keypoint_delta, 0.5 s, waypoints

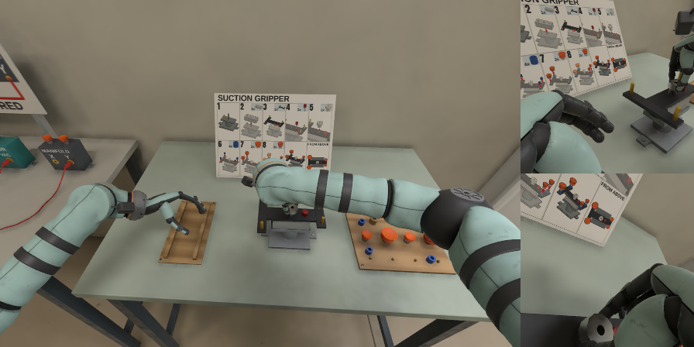R 85 499 407, 0 100 1, 68 -1 73, 14, tips 13 20 104, 13 58 105, 6 37 55. L -162 476 350, 70 65 -30, -39 0 -92, 55, tips 12 -6 105, 18 -73 106, 3 -73 106. Base. Camera 627, 0 68 73, 100 0 0

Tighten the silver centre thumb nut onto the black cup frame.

R500500500508500500494500500t500499500i500500500m500500500 L501500500t500500500i500500500m500500500 B500500500
